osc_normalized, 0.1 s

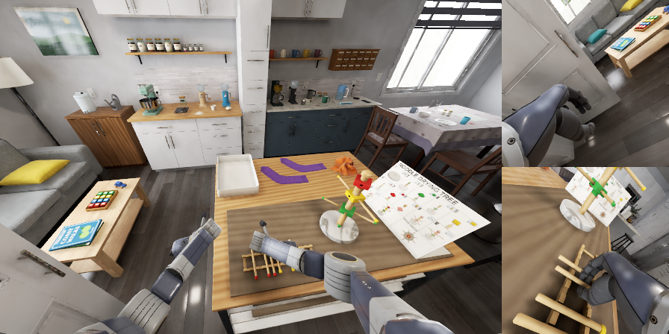R 494 -178 904, 2 -17 -99, 15 -97 17, 11, tips 15 34 124, 23 60 125, 6 59 125, -10 40 66, -21 39 59. L 486 307 933, -2 17 -99, 14 -98 -17, 26, tips 15 -27 125, 24 -67 125, 6 -67 125, -10 -40 66, -21 -39 59. Base. Head 0 37. Camera 121 1 1712, 79 0 -61, 0 -100 0

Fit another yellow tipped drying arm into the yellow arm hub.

[0.000, 0.000, 0.000, 0.000, 0.000, 0.000, 0.94, 0.000, 0.000, 0.000, 0.000, -0.010, 0.001, 0.000, 0.000, 0.000, 0.000, 0.000, 0.000, 0.000, 0.000, 0.000, 0.000, 0.000, 0.000, 0.000, 0.000, 0.000, 0.46, 0.000, 0.000, 0.000, 0.000, 0.000, 0.000, 0.000, 0.000, 0.000, 0.000, 0.000, 0.000, 0.000, 0.000, 0.000, 0.000, 0.000, 0.000, 0.000, 0.000]
